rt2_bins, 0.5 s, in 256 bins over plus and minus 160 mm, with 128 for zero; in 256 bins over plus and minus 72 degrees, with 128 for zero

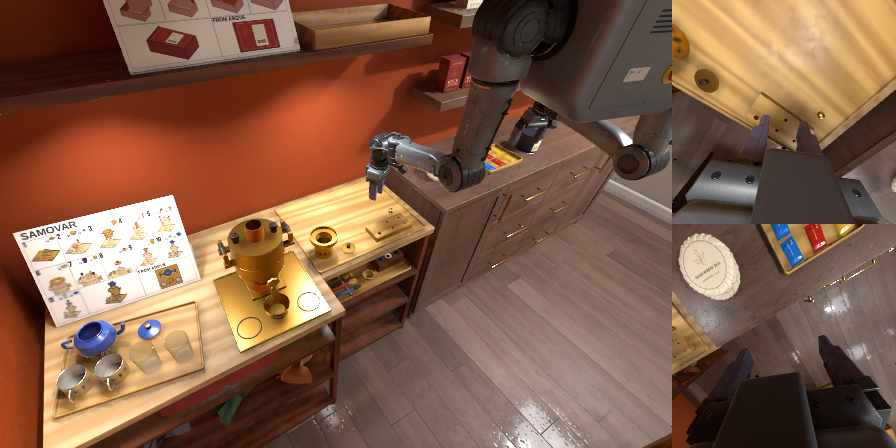R 368 -270 1108, 16 -1 -99, -7 -100 0, 94. L 402 301 937, 0 0 -100, 66 -75 0, 40. Base. Camera -566 763 1732, 71 -22 -67, -28 -96 3

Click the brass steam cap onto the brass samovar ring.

0 128 128 128 128 128 128 0 159 58 93 128 128 110 146 128 128 128
